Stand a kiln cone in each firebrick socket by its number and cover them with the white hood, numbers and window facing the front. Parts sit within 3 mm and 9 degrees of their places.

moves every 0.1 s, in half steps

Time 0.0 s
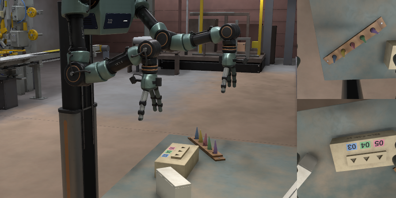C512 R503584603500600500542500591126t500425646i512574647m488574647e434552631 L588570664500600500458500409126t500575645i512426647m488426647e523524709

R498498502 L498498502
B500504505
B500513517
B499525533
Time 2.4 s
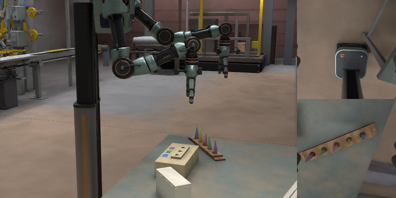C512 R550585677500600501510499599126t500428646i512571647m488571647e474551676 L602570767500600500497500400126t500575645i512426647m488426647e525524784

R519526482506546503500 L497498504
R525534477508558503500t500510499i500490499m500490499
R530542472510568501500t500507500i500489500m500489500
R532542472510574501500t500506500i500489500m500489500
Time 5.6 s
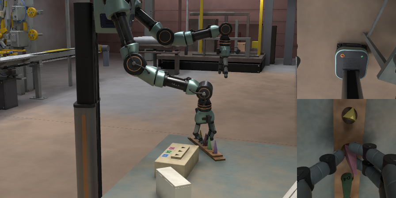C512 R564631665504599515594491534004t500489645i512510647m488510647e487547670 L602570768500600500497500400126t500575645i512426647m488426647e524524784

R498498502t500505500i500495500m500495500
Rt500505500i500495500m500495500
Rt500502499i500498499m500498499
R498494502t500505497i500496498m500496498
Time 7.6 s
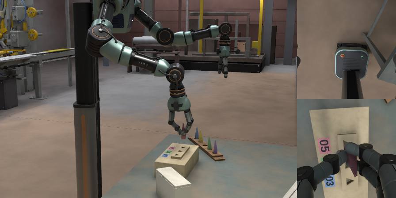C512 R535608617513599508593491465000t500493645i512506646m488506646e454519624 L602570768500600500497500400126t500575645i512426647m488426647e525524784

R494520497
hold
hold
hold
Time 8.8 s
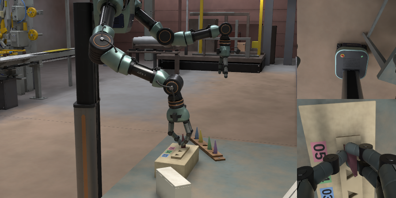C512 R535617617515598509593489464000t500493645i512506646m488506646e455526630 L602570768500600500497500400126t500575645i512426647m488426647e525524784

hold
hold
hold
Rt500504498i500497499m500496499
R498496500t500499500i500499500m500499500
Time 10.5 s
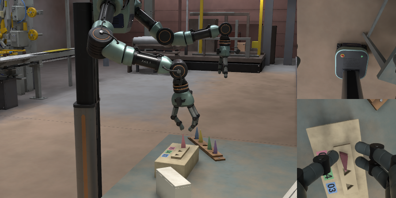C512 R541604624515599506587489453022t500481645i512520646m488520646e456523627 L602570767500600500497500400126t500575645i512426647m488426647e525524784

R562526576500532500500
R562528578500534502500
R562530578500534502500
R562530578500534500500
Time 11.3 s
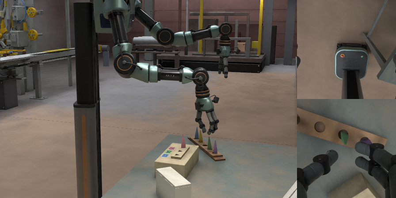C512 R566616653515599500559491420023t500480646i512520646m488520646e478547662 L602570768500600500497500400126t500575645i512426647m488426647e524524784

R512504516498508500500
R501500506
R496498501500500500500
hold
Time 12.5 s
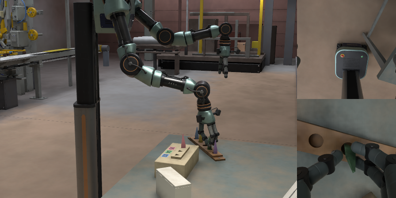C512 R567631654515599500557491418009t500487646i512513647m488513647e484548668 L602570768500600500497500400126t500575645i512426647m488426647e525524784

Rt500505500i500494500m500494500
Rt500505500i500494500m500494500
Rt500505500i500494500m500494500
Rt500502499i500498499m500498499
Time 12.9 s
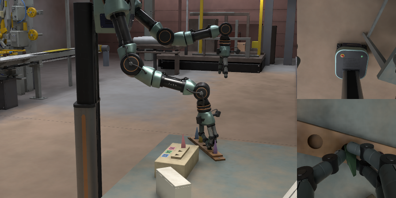C512 R567631654516599500557491418000t500492646i512508648m488507648e484548668 L602570768500600500497500400126t500575645i512426647m488426647e524524784

Rt500505497i500496497m500496497
R498494502t500509495i500493496m500493496
R498480502t500510494
R498462502t500510495i500493497m500493497
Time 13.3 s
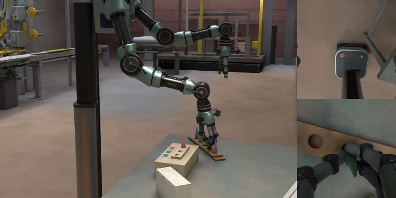C512 R567630654516599500556491418000t500493645i512507646m488506646e483548667 L602570768500600500497500400126t500575645i512426647m488426647e525524784

R494440497t500509496
R489428492500498502500
R479426475499490506500
R466430457499482510500
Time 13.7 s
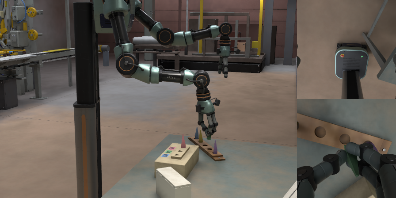C512 R565617652514599500559491420000t500493645i512507646m488506646e479547662 L602570768500600500497500400126t500575645i512426647m488426647e525524784

R456434441498478512500
R451434434498476512500
R447434430498472514500
R445442430498472514500
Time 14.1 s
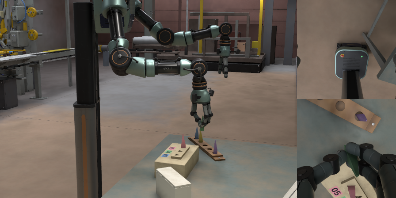C512 R556603639506600500573496431000t500494645i512507646m488506646e473540647 L602570767500600500497500400126t500575645i512426647m488426647e525524784

R442452423499472508500
R437466420502470498500
R433480418505470491500
R433492418508470489500
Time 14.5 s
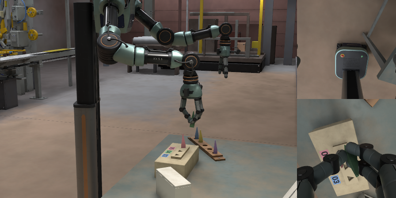C512 R543596622505600502586497448000t500494645i512507646m488506646e461523627 L602570768500600500497500400126t500575645i512426647m488426647e525524784

R443502429508470487500
R457510447506470487500
R468532457503482490500
R473552466
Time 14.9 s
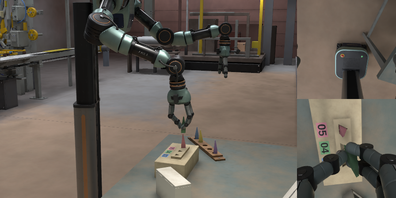C512 R534599609512599508593491466000t500494645i512507646m488506646e455508618 L602570767500600500497500400126t500575645i512426647m488426647e525524784

R480556481
R489542492
R496520499
hold
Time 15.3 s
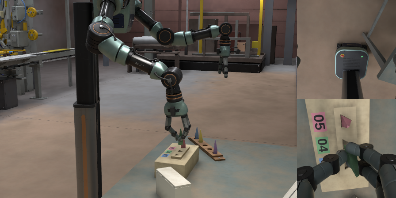C512 R531609606513599508593491465000t500494645i512507646m488506646e455516622 L602570768500600500497500400126t500575645i512426647m488426647e525524784

R497498504
hold
hold
hold
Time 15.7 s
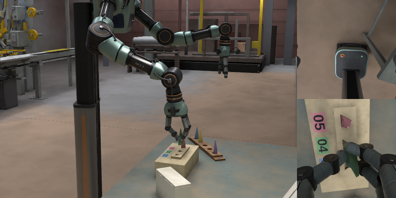C512 R531609606513599508593491465000t500494645i512507646m488506646e455516623 L602570768500600500497500400126t500575645i512426647m488426647e525524784

R495510503499500496500
R493522503499500492500
R493524503501500492500
R497520504
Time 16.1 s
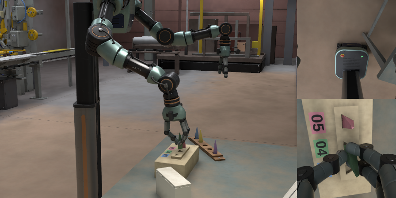C512 R531614606517598508593487465000t500494645i512507646m488506646e454518624 L602570768500600500497500400126t500575645i512426647m488426647e525524784

R499516504
R498514502498500500500
R498512502
R498510502
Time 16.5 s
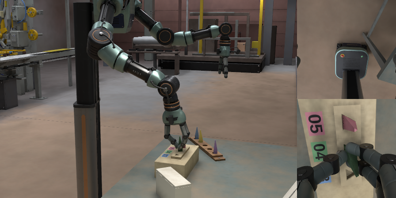C512 R531617606517598508593487466000t500494645i512507646m488506646e455522626 L602570768500600500497500400126t500575645i512426647m488426647e525524784

hold
hold
hold
R498498502
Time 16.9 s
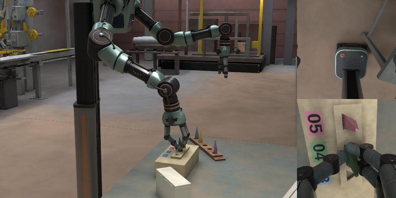C512 R531618606517598508593487465000t500494645i512507646m488506646e455522627 L602570768500600500497500400126t500575645i512426647m488426647e525524784

Rt500506498i500494498m500494498
Rt500502499i500498499m500498499
R498496502t500499500i500501500m500501500
Rt500498500i500502500m500502500
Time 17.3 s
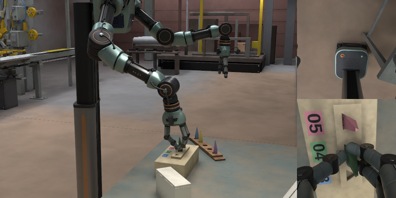C512 R531618606517598508593487465000t500492645i512508646m488507646e455523627 L602570768500600500497500400126t500575645i512426647m488426647e525524784

R498496502t500497500i500503500m500503500
Rt500496500i500504500m500505500
R498492502t500490500i500511500m500512500
R498476502t500491500i500513500m500513500
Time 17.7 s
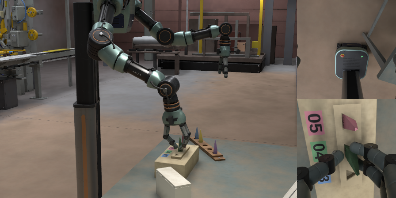C512 R531617606517598508593487465012t500485645i512515646m488515646e455522627 L602570768500600500497500400126t500575645i512426647m488426647e525524784

R498456502t500493500i500508500m500508500
R498432502i500502500m500502500
R499416508t500498500
R509422536499496504500
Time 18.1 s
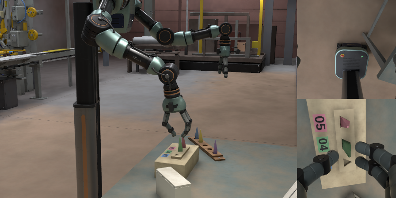C512 R531603607517598507593487466022t500480645i512520646m488519646e453508618 L602570767500600500497500400126t500575645i512426647m488426647e525524784

R519444567497490508500
R525470593495486509500
R530492603495484509500
R531506606494484511500
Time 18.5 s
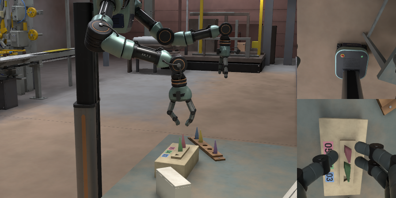C512 R537599626509599505597492476022t500480645i512519646m488519646e454514621 L602570768500600500497500400126t500575645i512426647m488426647e525524784

R531508606492484511500
R531512606492486511500
R531514606492484511500
R530518603497484506500
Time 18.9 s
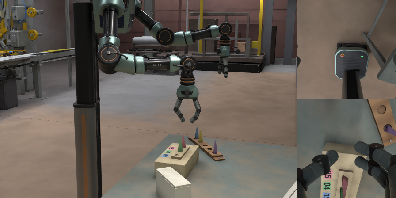C512 R544602647501600501599499487022t500480645i512519646m488519646e462538643 L602570768500600500497500400126t500575645i512426647m488426647e525524784

R527522605502484498500
R524528600507484495500
R526530601509482493500
R528532601509482493500
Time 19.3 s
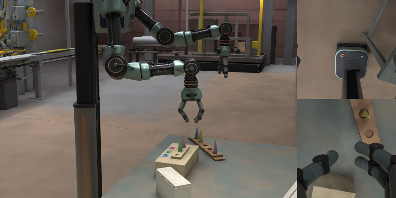C512 R550608669504600506600496499022t500480645i512519646m488519646e467549664 L602570768500600500497500400126t500575645i512426647m488426647e525524784

R527532595507484493500
R525532593507486495500
R523528582507488495500
R517522563505490495500
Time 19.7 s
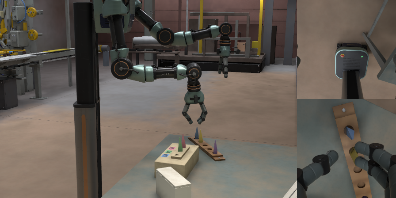C512 R556615687507599512599492509022t500480645i512519646m488519646e472553682 L602570768500600500497500400126t500575645i512426647m488426647e525524784

R510514542503492496500
R503506521502496498500
hold
hold
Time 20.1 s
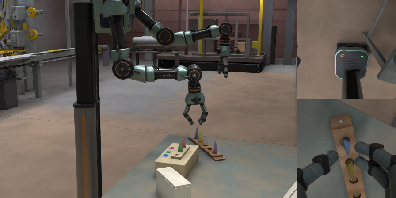C512 R557616691508599513599491512022t500480645i512519646m488519646e473553686 L602570768500600500497500400126t500575645i512426647m488426647e525524784

R498498500
hold
hold
R498516500500502498500
R498538500500504498500t500503500i500497500m500497500
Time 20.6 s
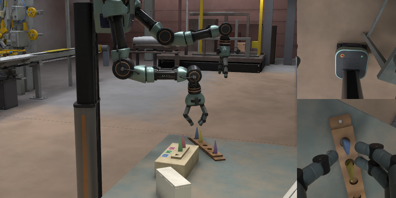C512 R557619691508599513599490511022t500480645i512519646m488519646e473553686 L602570768500600500497500400126t500575645i512426647m488426647e525524784

R498554500t500502500i500499500m500499500
R500558502t500505499i500496499m500496499
R498550502t500504500i500496500m500496500
R498536502
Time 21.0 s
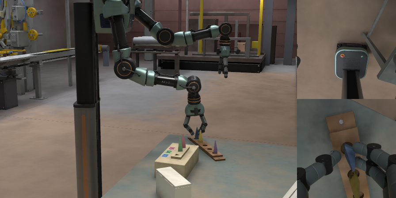C512 R557630691508599513599490510014t500485645i512515646m488515646e475553686 L602570768500600500497500400126t500575645i512426647m488426647e525524784

R498516502t500503501i500497501m500497501
Rt500503501i500496501m500496501
Rt500504500i500496500m500495500
Rt500505500i500495500m500494500
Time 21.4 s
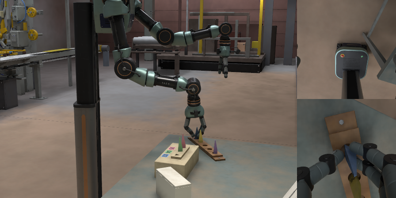C512 R557632691509599513599490510006t500488645i512511647m488511647e475552686 L602570768500600500497500400126t500575645i512426647m488426647e525524784

Rt500505500i500494500m500494500
Rt500505500i500495500m500495500
Rt500501500i500499500m500499500
Rt500504498i500497498m500497498
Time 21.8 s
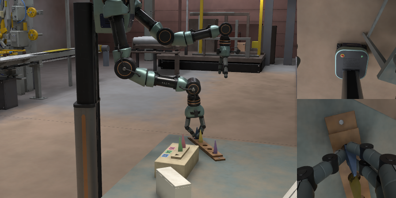C512 R557631691509599513599490510000t500491646i512508647m488507647e475552687 L602570768500600500497500400126t500575645i512426647m488426647e525524784

Rt500508496i500494497m500494497
R498496500t500510495i500492496m500492496
R498480500
R498462498t500509496i500492497m500492497
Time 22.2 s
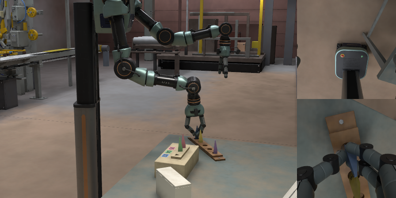C512 R557629691509599513599490510000t500493645i512507646m488506646e475553686 L602570768500600500497500400126t500575645i512426647m488426647e525524784

R494448483500504500500
R485444462500506500500
R475450432500510500500
R470460411500512500500
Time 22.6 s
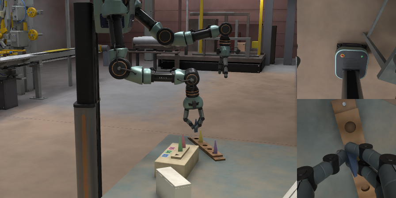C512 R554619680510599513599490504000t500493645i512506646m488506646e470552679 L602570768500600500497500400126t500575645i512426647m488426647e525524784

R468466400500514502500
R466466398500514502500
R466464396500514500500
R466466398500514500500
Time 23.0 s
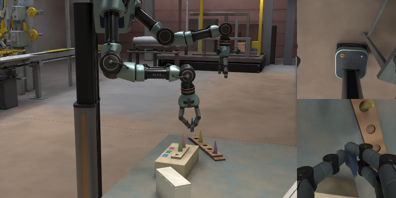C512 R547612659510599512599490494000t500493645i512506646m488506646e462547657 L602570767500600500497500400126t500575645i512426647m488426647e525524784

R466466398500514500500
R466464398500514500500
R466464398500514500500
R466464400500514500500
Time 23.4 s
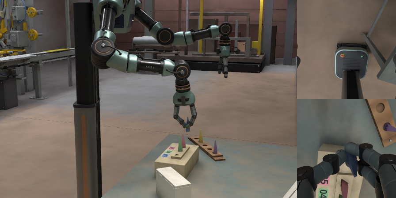C512 R540605637511599510598491484000t500493645i512506646m488506646e456532635 L602570767500600500497500400126t500575645i512426647m488426647e525524784

R466464398500514500500
R466466400500514500500
R466464400500514500500
R466466400500514500500
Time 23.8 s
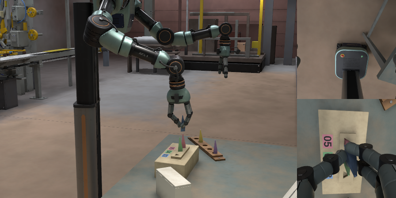C512 R533598615512599509596491474000t500493645i512506646m488506646e454509619 L602570768500600500497500400126t500575645i512426647m488426647e525524784

R468476402500516500500
R471492409500516500500
R476526428498510500500
R481556453498504500500
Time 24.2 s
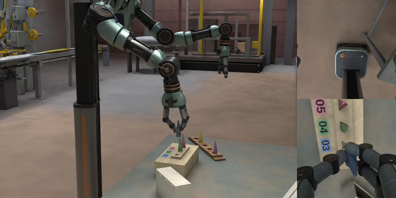C512 R528600597513599508593491465000t500493645i512506646m488506646e456499614 L602570768500600500497500400126t500575645i512426647m488426647e525524784

R488562482
R494548497
R497526504
hold
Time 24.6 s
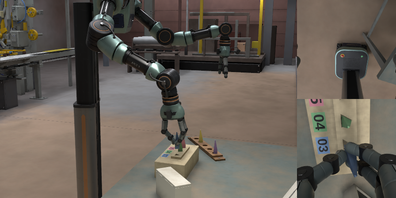C512 R528609596513599508593491465000t500493645i512506646m488506646e456513621 L602570768500600500497500400126t500575645i512426647m488426647e525524784

hold
hold
hold
hold
R497510504500500498500
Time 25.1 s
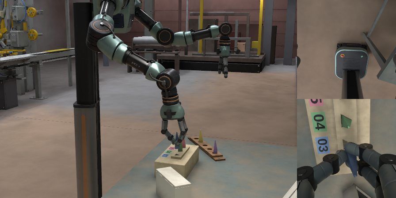C512 R527609596513599508593490465000t500493645i512506646m488506646e456514621 L602570768500600500497500400126t500575645i512426647m488426647e525524784

R497522504
R497524504502500498500
R498518502
R498516502500500498500
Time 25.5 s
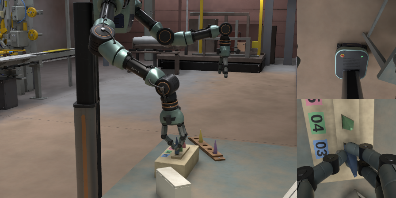C512 R527615596514599509593490465000t500493645i512506646m488506646e457518624 L602570768500600500497500400126t500575645i512426647m488426647e525524784

R497514504
R497512504
R498510502
R498506502
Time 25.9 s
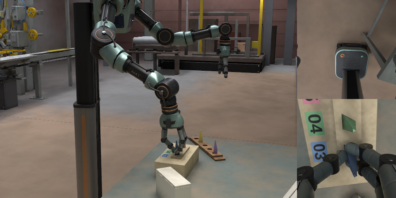C512 R527618596515599509593489465000t500493645i512506646m488506646e458521625 L602570768500600500497500400126t500575645i512426647m488426647e525524784

hold
hold
Rt500507497i500495498m500495498
R498496502t500502499i500498499m500498499
Rt500499500i500501500m500501500
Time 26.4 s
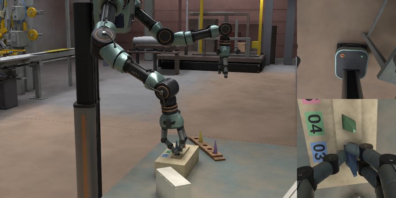C512 R527618596515599509593489465000t500492645i512507646m488506646e458521626 L602570768500600500497500400126t500575645i512426647m488426647e525524784

R498496502t500498500i500502500m500502500
Rt500497500i500503500m500503500
R498492502t500496500i500504500m500504500
R498478502t500490500i500512500m500513500
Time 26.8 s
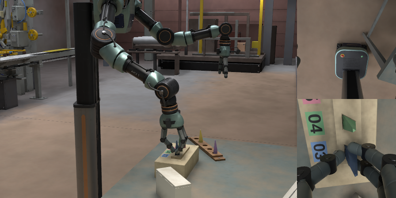C512 R527617596515599509593489465004t500489645i512511646m488509646e458521625 L602570768500600500497500400126t500575645i512426647m488426647e525524784

R498460502t500491500i500513500m500514500
R496438501t500493500i500508500m500509500
R494426501500504500500i500502500m500503500
R486430500499516504500t500490500i500508500m500508500
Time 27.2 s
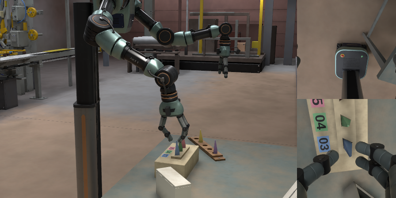C512 R527605596515599508592489463023t500480645i512520646m488520646e454509618 L602570767500600500497500400126t500575645i512426647m488426647e525524784

R475448503501532506500t500482500i500516500m500516500
R471472504501550510500t500476500i500523500m500523500
R469494504500564512500t500473500i500527500m500527500
R467506501500570512500t500473500i500528500m500528500
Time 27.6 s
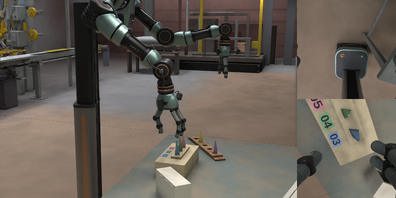C512 R521601596509600503572496431076t500453646i512546647m488546647e455493612 L602570768500600500497500400126t500575645i512426647m488426647e525524784

R464510501498568512500t500471500i500525500m500524500
R464512501498564512500t500479500i500524499m500524499
R468512499499556510500t500488500
R476508501499542508500t500493499
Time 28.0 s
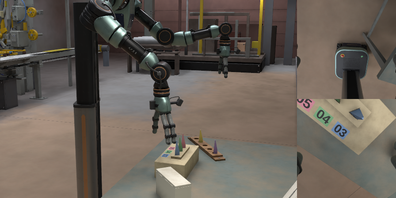C512 R515604595502600500536499407126t500428646i512573646m488573646e454495613 L602570768500600500497500400126t500575645i512426647m488426647e525524784

R484504502499530506500
R490500503
R494498501500504500500
hold
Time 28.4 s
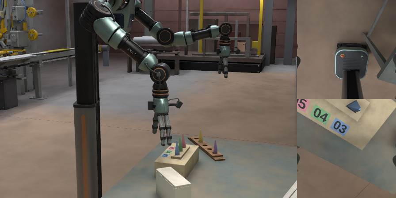C512 R513605595500600500527500404126t500425645i512574646m488574646e453496613 L602570768500600500497500400126t500575645i512426647m488426647e525524784

R498496502500500500500
hold
hold
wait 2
R495496503
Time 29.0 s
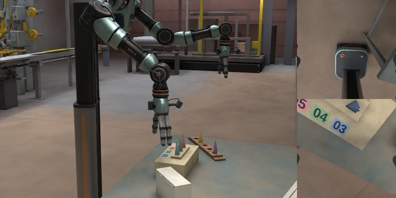C512 R513604595500600500527500404126t500424645i512574646m488574646e453496613 L602570768500600500497500400126t500575645i512426647m488426647e525524784

hold
hold
hold
B500497501
B498489503
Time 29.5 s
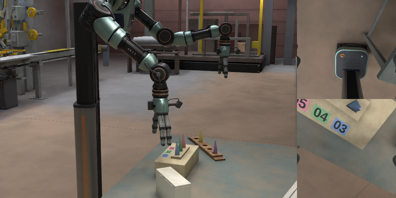C512 R513604595500600500527500404126t500424645i512574646m488574646e453496613 L602570768500600500497500400126t500575645i512426647m488426647e525524783

R498496502 B496476506
B494463509
B493453512
R495504489 B491444514
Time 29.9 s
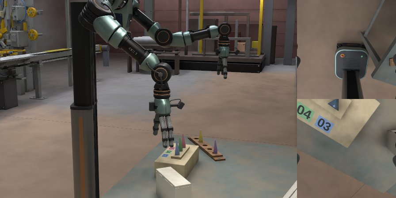C512 R514604584500600499529500404126t500424645i512574646m488574646e454495599 L599570759500600500499500400126t500575645i512426647m488426647e521524772

B490439515
B490436516
B490436516
B491439516
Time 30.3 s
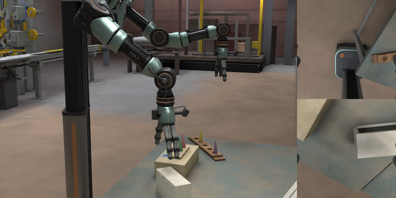C512 R517605559500600500534500406126t500424645i512574646m488574646e456496574 L593570737500600500504500400126t500575645i512426647m488426647e515524749

B491444514
B493452512
B494462509
B496474507
